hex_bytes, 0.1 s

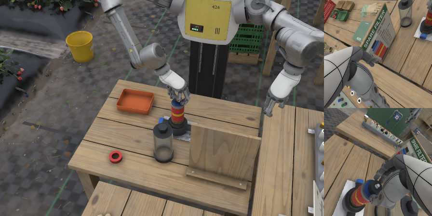R 44 973 963, 0 100 0, 85 0 -53, 39, tips 14 23 134, 25 78 136, 6 78 135, -11 44 71. L 405 835 808, 30 92 25, 66 -40 64, 104, tips 9 10 133, 26 -112 135, 6 -113 135, -11 -43 72. Base. Camera 1186, -2 73 68, 100 2 0

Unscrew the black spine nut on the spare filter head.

8048037FF8038027F4B4F8068138008007E98008007ED800800800800800800800800800800000800800800800800800800800800800800800800800800
